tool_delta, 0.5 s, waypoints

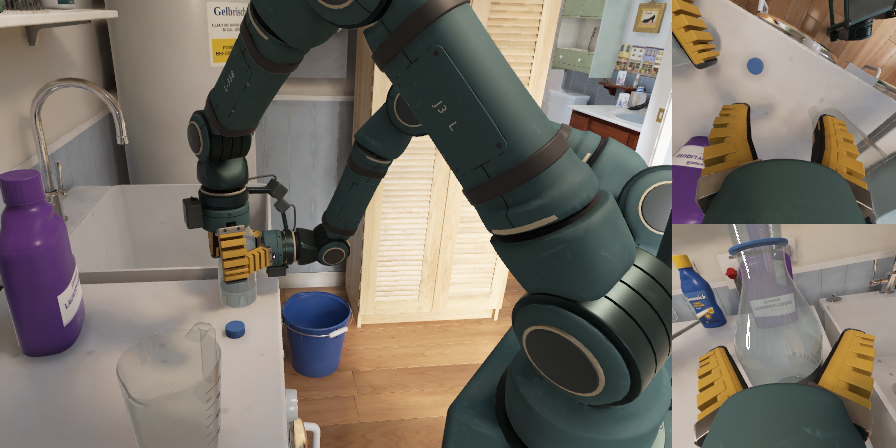R -187 431 841, -97 1 -23, -23 0 97, 87. L -151 359 664, 0 100 0, 42 0 -91, 64. Camera 1388, 1 40 92, 100 -3 0

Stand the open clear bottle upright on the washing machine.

R501500493500500500501 L500500500500500500499
